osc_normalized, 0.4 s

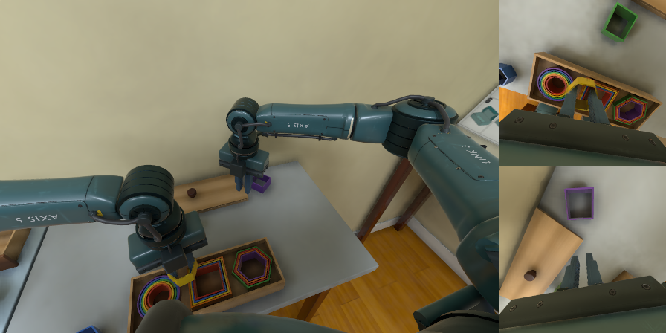R 493 -141 75, 1 2 -100, -66 -75 -2, 14. L 328 37 78, -1 0 -100, 14 -99 0, 22. Base. Camera 109 -27 502, 71 -24 -66, -32 -95 0

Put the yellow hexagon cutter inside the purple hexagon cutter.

[0.281, -0.351, -0.043, 0.008, 0.009, -0.242, 0.75, -0.101, -0.554, 0.001, 0.006, 0.006, -0.162, 0.53, 0.000, 0.000, 0.000]
